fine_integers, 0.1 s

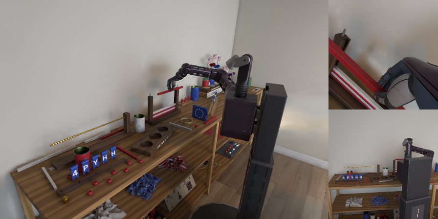R 569 -304 257, 7 5 -100, 98 -16 6, 7, tips 12 30 104, 17 50 105, 3 50 105, -11 49 102, -23 46 92. Base. Camera -9 1122 701, 37 -85 -37, -91 -41 3
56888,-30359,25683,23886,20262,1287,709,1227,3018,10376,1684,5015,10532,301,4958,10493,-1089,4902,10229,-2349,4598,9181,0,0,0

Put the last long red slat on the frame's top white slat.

59952,-31827,25607,23530,19995,1494,0,1314,4599,9779,1661,3922,10140,340,4474,10297,-1037,4788,10187,-2344,4594,9182,8,20,-1
